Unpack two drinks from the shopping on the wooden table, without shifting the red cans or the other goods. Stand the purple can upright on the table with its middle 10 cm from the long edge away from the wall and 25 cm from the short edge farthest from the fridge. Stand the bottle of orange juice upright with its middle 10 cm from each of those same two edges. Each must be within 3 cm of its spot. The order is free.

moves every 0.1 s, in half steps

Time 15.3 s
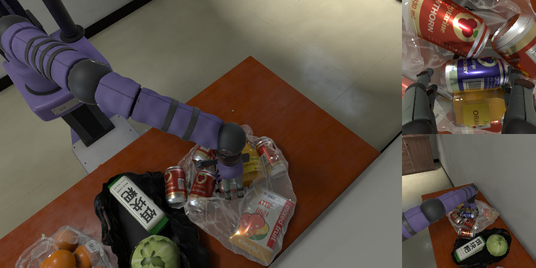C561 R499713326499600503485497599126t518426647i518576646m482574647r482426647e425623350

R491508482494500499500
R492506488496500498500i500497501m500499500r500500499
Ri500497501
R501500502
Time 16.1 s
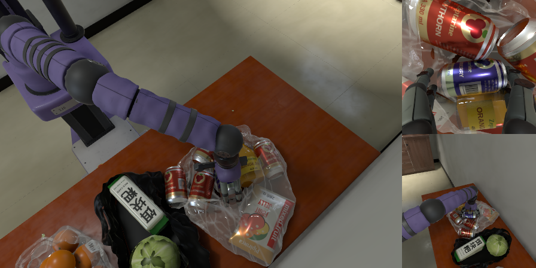C561 R498714324500600500486500599126t518426647i518572647m482573647r482426647e424622350

R500500500m500501500
Rt500501500i500499500m500499500r500501500
R499500498500492500500t500507500i500493500m500493500r500507500
R498498497500482500500t500512500i500488500m500488500r500512500
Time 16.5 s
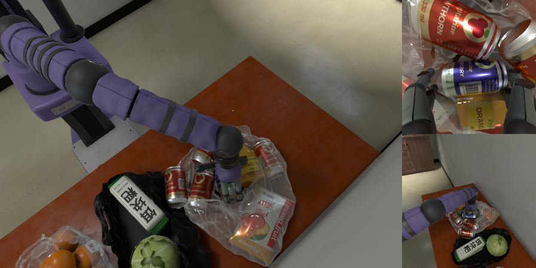C561 R498714324500600500483500599126t518428647i518571647m482572647r482428647e424623349

R497498495500484500500t500511500i500501500m500495500r500511500
Rt500509500m500504500r500509500
R499500498t500504502i500486502m500486503r500511502
R499500503t500517503i500461502m500463503r500530502
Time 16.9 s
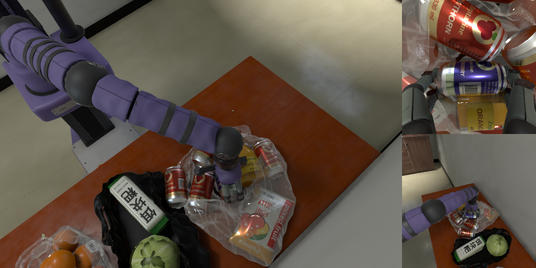C561 R498714324500600500476500597111t518438648i518566648m482566647r482439647e423623349

Rt500530501i500442496m500442496r500549496
R500500500t500536500i500444494m500444494r500554495
R499500496t500536499i500445493m500445493r500555494
Rt500537499m500445493
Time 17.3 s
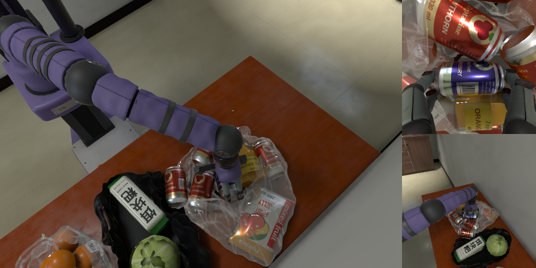C561 R498714324500600500476500597108t518437647i518562648m482562648r482438647e423623349

R498494497i500445493r500555494
R499482498i500444492m500444492r500556493
R498468501
R498456504
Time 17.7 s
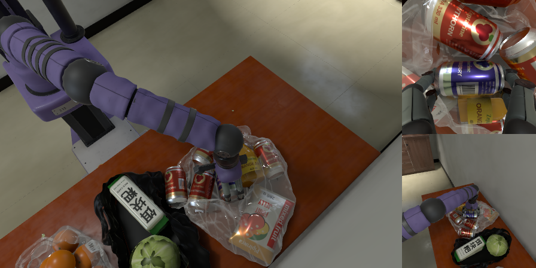C561 R497710323500600500476500597108t518437647i518562648m482562647r482438647e423621349

R496446508t500538498
R498436518
R499436524
R498444523
